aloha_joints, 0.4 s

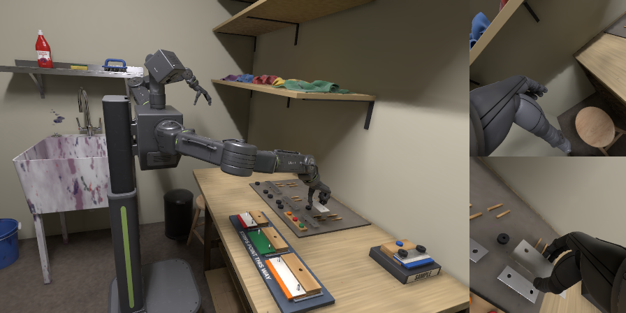R joints 95 68 -108 86 74 -43 31, 592 -426 95, 2 0 -100, 100 -7 2, 35, tips 13 15 104, 20 62 105, 5 62 105, -9 35 48, -18 35 43. L joints 39 119 -16 109 115 -69 10, 378 449 372, 0 0 -100, -100 0 0, 81, tips 13 10 103, 18 -89 104, 3 -90 105, -11 -90 102, -24 -88 86. Torso joints 670. Base. Camera -81 -1096 559, 39 86 -31, 92 -40 6
[0.682, 2.080, -0.286, 1.908, 2.003, -1.203, 0.172, 1.00, 0.013, 0.010, 0.103, 0.018, -0.089, 0.104, 0.003, -0.090, 0.105, -0.011, -0.090, 0.102, -0.024, -0.088, 0.086, 1.663, 1.195, -1.883, 1.499, 1.285, -0.745, 0.544, 0.43, 0.013, 0.015, 0.104, 0.020, 0.062, 0.105, 0.005, 0.062, 0.105, -0.009, 0.035, 0.048, -0.018, 0.035, 0.043, 0.670, 0.000, 0.000, 0.000]

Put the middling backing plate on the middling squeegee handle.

[0.680, 2.079, -0.284, 1.907, 2.002, -1.202, 0.172, 1.00, 0.013, 0.010, 0.103, 0.018, -0.089, 0.104, 0.003, -0.090, 0.105, -0.011, -0.090, 0.102, -0.024, -0.088, 0.086, 1.684, 1.577, -1.848, 1.883, 1.197, -0.819, 0.534, 0.24, 0.013, 0.026, 0.103, 0.019, 0.056, 0.104, 0.005, 0.055, 0.103, -0.009, 0.035, 0.048, -0.018, 0.035, 0.043, 0.670, 0.000, 0.000, 0.000]
